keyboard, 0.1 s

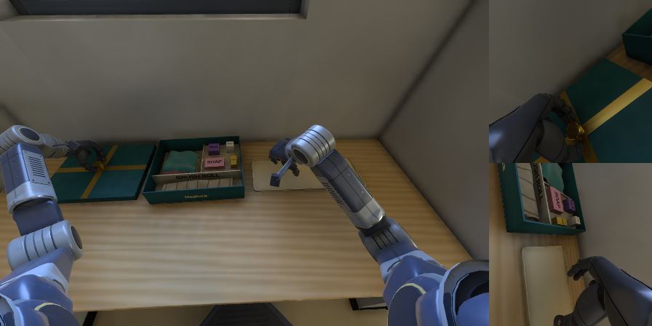R 140 467 407, 38 90 20, -62 9 78, 70, tips 15 5 124, 24 89 125, 7 90 125, -10 40 66, -21 39 60. L -559 520 466, 0 100 0, 0 0 -100, 39, tips 15 -19 124, 24 -73 126, 6 -73 125, -10 -40 66, -21 -39 60. Base. Camera 1415, 0 74 67, 100 0 0

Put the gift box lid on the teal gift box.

L> x8 index 0 1 0 middle 0 1 0
